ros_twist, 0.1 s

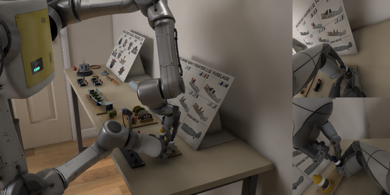R 547 48 28, 52 70 -50, 80 -60 0, 8, tips 16 33 134, 17 66 135, 7 48 68, -11 46 60. L 550 55 66, 1 0 -100, -45 -89 -1, 4, tips 16 -35 134, 18 -63 135, 7 -48 68, -11 -47 60. Base. Camera 561 -901 597, -10 92 -37, 100 10 -2

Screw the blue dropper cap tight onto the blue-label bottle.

right_twist: {linear: {x: 0.000, y: 0.000, z: 0.000}, angular: {x: 0.00, y: 0.00, z: 0.00}}
right_gripper: {position: 0.000}
right_thumb: {thumb_x: 0.000, thumb_y: 0.000, thumb_z: 0.000}
right_index: {index_x: 0.000, index_y: 0.000, index_z: 0.000}
right_middle: {middle_x: 0.000, middle_y: 0.000, middle_z: 0.000}
right_ring: {ring_x: 0.000, ring_y: 0.000, ring_z: 0.000}
left_twist: {linear: {x: 0.005, y: -0.005, z: 0.002}, angular: {x: -0.02, y: 0.01, z: -1.96}}
left_gripper: {position: 0.000}
left_thumb: {thumb_x: 0.000, thumb_y: 0.000, thumb_z: 0.000}
left_index: {index_x: 0.000, index_y: 0.000, index_z: 0.000}
left_middle: {middle_x: 0.000, middle_y: 0.000, middle_z: 0.000}
left_ring: {ring_x: 0.000, ring_y: 0.000, ring_z: 0.000}
cmd_vel: {linear: {x: 0.000, y: 0.000}, angular: {z: 0.00}}
